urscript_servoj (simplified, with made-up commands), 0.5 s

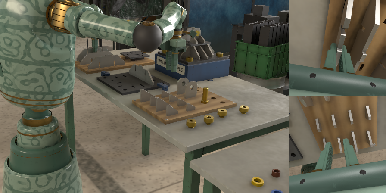R joints 82 66 -69 111 128 -121 -95, 449 -343 981, -1 -1 -100, 0 -100 1, 24. L joints 110 67 -120 101 115 -83 56, 461 399 893, -1 0 -100, 0 -100 0, 8. Torso joints 307. Base. Camera -385 -1453 1376, 51 79 -35, 85 -53 2
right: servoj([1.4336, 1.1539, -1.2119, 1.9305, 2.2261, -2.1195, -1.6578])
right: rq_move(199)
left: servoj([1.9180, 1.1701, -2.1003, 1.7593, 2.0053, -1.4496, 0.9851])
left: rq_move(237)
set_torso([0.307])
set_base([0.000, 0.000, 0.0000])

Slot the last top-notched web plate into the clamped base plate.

right: servoj([1.4310, 1.1552, -1.2110, 1.9298, 2.2239, -2.1170, -1.6614])
left: servoj([2.0842, 1.1597, -2.0398, 1.8550, 2.1922, -1.6918, 1.0530])
left: rq_move(255)
set_base([0.000, 0.000, 0.0003])
